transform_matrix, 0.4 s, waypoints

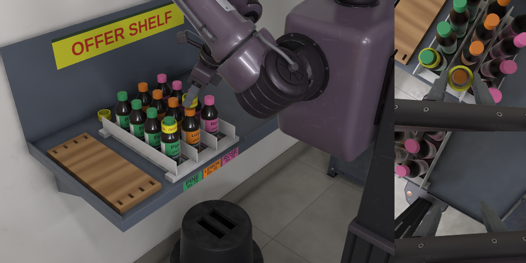R 453 -137 248, 0 0 -100, 61 -79 0, 64. L 413 85 174, 39 19 -90, 43 -90 0, 39. Base. Camera -314 784 743, 59 -58 -56, -71 -70 -2
right matrix: 0.794 0.608 0.000 0.453 0.608 -0.794 0.001 -0.137 0.001 -0.001 -1.000 0.248; gripper: 0.064
left matrix: 0.816 0.426 0.391 0.413 0.382 -0.905 0.188 0.085 0.434 -0.004 -0.901 0.174; gripper: 0.039
base: 0.000 0.000 0.000

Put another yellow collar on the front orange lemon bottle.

right matrix: 0.791 0.611 -0.001 0.453 0.611 -0.791 0.002 -0.136 0.001 -0.002 -1.000 0.247
left matrix: 0.817 0.425 0.389 0.412 0.383 -0.905 0.185 0.084 0.431 -0.002 -0.903 0.171; gripper: 0.033
